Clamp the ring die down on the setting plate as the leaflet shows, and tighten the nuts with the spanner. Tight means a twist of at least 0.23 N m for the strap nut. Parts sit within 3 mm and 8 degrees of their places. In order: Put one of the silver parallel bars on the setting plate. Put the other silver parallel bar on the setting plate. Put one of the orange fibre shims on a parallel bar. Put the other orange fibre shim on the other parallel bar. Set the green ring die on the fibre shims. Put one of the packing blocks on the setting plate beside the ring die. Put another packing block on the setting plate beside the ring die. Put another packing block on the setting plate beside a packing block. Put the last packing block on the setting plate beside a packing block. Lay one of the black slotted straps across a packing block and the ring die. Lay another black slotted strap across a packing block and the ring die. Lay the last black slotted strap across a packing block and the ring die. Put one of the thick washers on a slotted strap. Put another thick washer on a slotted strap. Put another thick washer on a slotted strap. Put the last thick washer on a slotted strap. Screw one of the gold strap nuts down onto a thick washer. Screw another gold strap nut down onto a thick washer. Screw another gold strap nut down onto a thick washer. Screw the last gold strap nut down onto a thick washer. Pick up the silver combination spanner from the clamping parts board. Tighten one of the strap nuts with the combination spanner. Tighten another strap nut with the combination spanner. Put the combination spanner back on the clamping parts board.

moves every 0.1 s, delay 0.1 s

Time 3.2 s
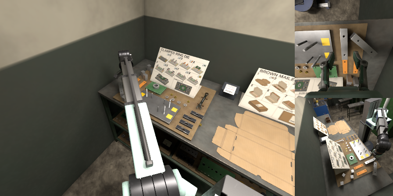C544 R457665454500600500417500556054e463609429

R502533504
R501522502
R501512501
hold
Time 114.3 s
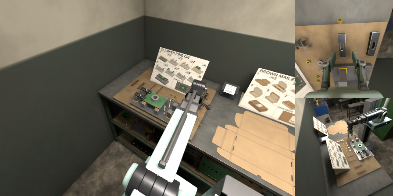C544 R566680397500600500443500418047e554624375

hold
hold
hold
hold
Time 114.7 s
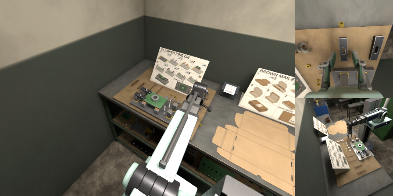C544 R567683397500600500443500418047e555626375

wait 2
R500505501
R500511501
R500517501
R500520501
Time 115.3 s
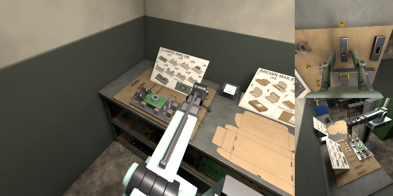C544 R567685397501600500443500418047e555628375

R500517500
R500512500
R500507500
R500503500
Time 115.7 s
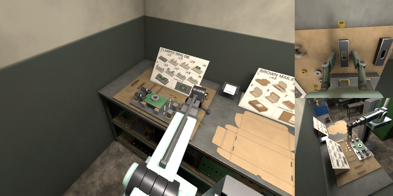C544 R567691397500600500443500418047e555632375

hold
R500500500500500500467
hold
hold
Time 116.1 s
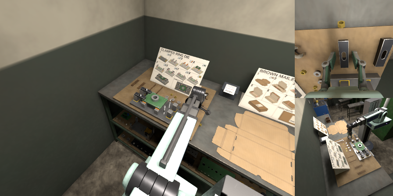C544 R567691397500600500443500418047e555633375

hold
hold
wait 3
R500491500
R499480500
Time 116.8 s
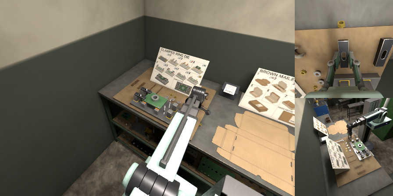C544 R567691397500600500443500418025e555633375

R496462503
R491449506
R482444513
R472447520
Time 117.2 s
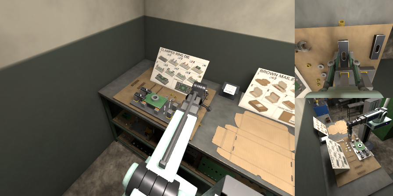C544 R566681398501600500443500418025e554625376

R461459528
R453470534500499501500
R449480537
R449486537
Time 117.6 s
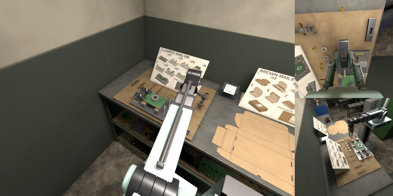C544 R555666406501600500443500418025e545612383

R453491533
R461496528
R474503518
R486507510
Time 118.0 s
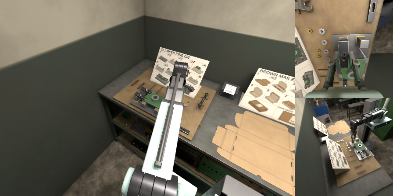C544 R544662422500600500442500418025e536608398

R494507504
hold
hold
hold
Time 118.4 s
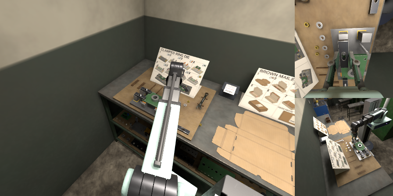C544 R535665420500600500444500417025e529611396

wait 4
R501500499500500499500
R501501499
R501503499
R501504500
R500505500
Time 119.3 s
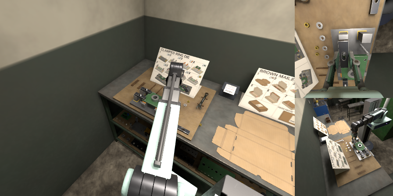C544 R535665419501600500444500417025e529611395

R500505500
R500505500
hold
R500502500
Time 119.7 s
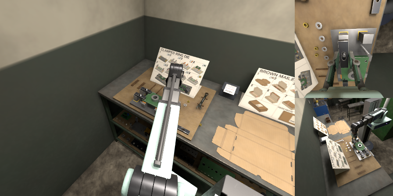C544 R535667419501600500444500417025e529613395

hold
hold
hold
R500505499
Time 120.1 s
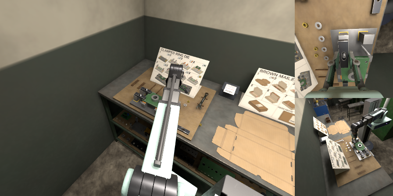C544 R535668419501600500444500417025e529614395

R500511499
R500514500
R500512500
R500507500
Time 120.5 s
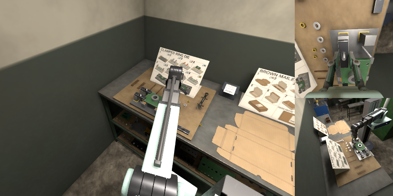C544 R535671419501600500444500417025e529616395

hold
hold
R500501500500500500513
hold
hold
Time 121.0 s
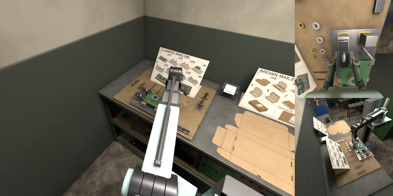C544 R535672419501600500444500417025e529617395

hold
hold
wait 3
R500492500
R498483499500500500509
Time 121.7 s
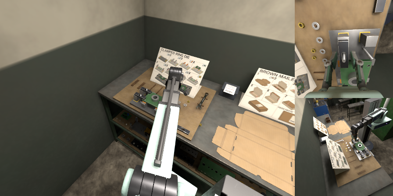C544 R535673419501600500444500417038e529618395

R486472496
R471467492
R456470488
R446476485
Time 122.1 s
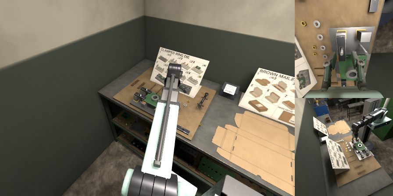C544 R532665418501600500444500417048e526611394

R442483484
R442487484500501501500
R448490486
R456492488
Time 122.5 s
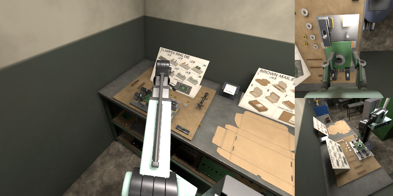C544 R513658413501600500443501417047e510606389

R468495492
R479498494
hold
hold
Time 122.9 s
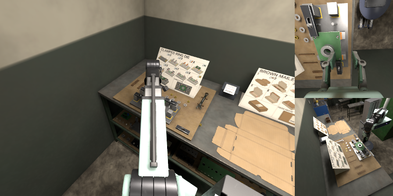C544 R501656410501600500443501418047e501604385

hold
hold
B499500500
B493500500
B482500500
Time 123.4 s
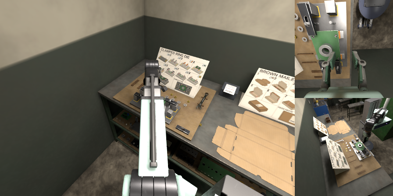C544 R500656409500600500443500418047e500604385

B469500500
R501499499 B457500500
B448501500
B441501500
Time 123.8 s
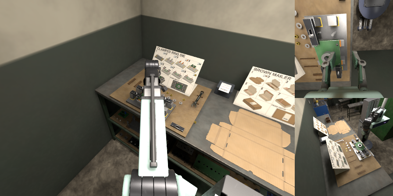C544 R509653411500600500443500418047e509602386

B438500500
B438500500
B441501500
B446501500
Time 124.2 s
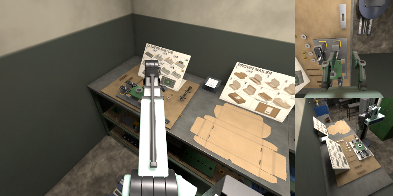C544 R505657409500600500442500419047e504605385

B454500500
B464500500
B477500500
B490500500
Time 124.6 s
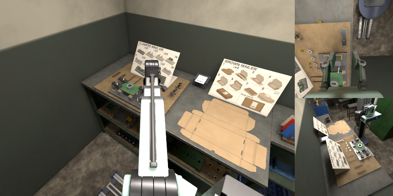C544 R508654406500600500443500418047e508603382

hold
hold
hold
hold
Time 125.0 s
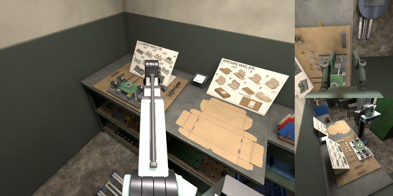C544 R505654410500600500442500419047e504602386

hold
R500509500
R500521500
R500540499
R500554499
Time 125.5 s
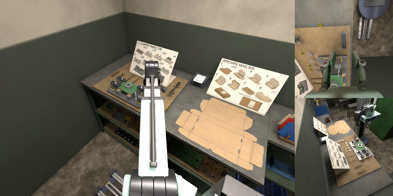C544 R505656410500600500442500419047e504604386

R501558499
R501552499500499500500
R501539499
R500527499
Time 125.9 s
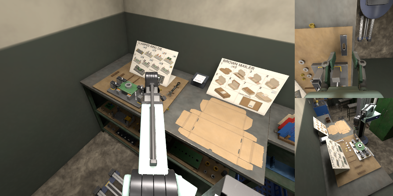C544 R505674410500600500442500419047e504619385

R500515500
hold
hold
hold
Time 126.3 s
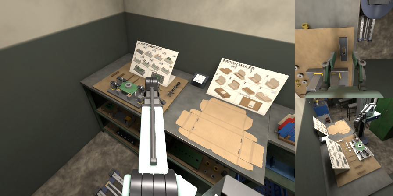C544 R505681410500600500442500418047e504624385

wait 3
R500505500
R499510500500500501500
R499516500
R500519500
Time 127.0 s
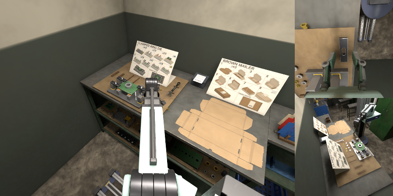C544 R505682410500600500442500418047e504625385

R500517500
R500512500
R500507500
hold
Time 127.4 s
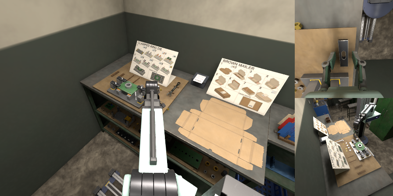C544 R505688410499600500442499418047e505630385

hold
R500500500501500500467
hold
hold
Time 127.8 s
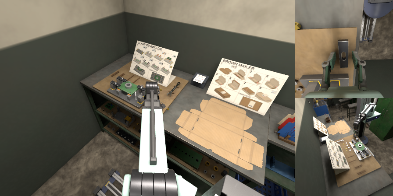C544 R505689410499600500442500418047e505631385

hold
hold
hold
hold
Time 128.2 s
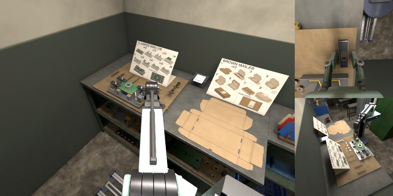C544 R505689410499600501442500418030e505631385

hold
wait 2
R500491500
R499479501
R497461504
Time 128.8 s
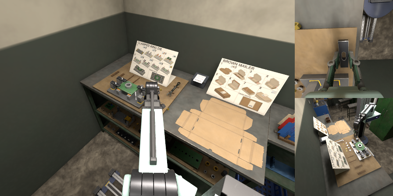C544 R505688410499600501442500418025e505630385

R493448508
R484444517
R476448527
R467459537499500500500
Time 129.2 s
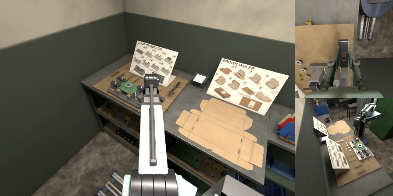C544 R503674413499600501442500418025e503618387

R461470544
R458479548
R457486548
R461491544
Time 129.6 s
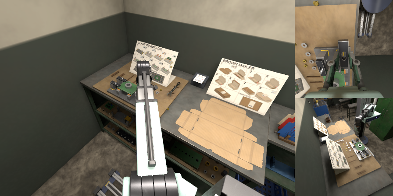C544 R491662426500600500442500418025e493608401

R467496537
R478502524
R488507513
hold
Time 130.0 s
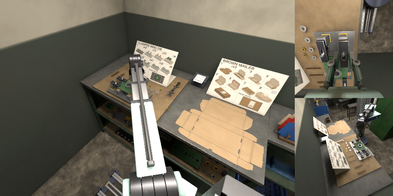C544 R480660439500600500442500418025e483606415

R498504501
R500501500
hold
hold
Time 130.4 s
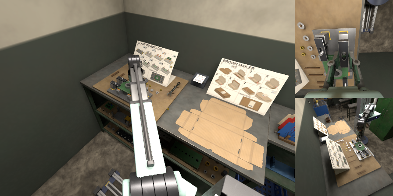C544 R478662440499600500442500418025e482608416

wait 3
R500500500
R500501500
R500503500
R500504499
R500505499
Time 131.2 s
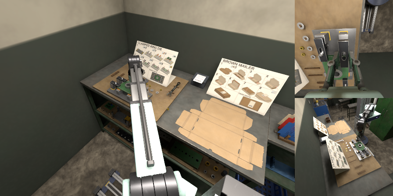C544 R479663440499600500442500418025e482609416

R500505500
R500505500
R500504500
hold
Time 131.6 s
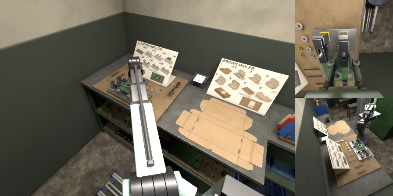C544 R479665440499600500442500418025e482610416

R500501500
hold
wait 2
R500505500
R500511500
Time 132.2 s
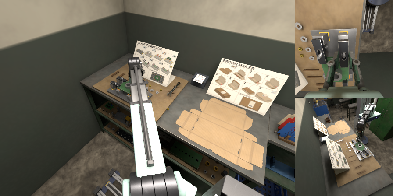C544 R479665440499600500442500418025e482611416

R500514500
R500512500
R500507500
hold
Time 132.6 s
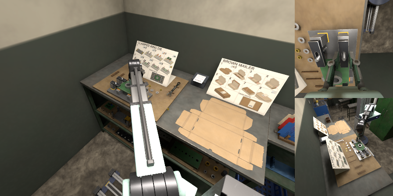C544 R479669440499600500442500418025e482614416

hold
R500501500500500500513
hold
hold
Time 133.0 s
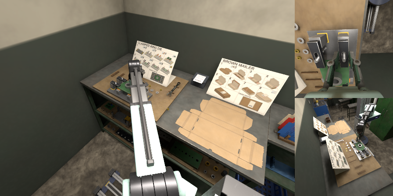C544 R479670440500600500442500418035e482615416

hold
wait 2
R500492500
R502483501500501500500
R509472509500504500500
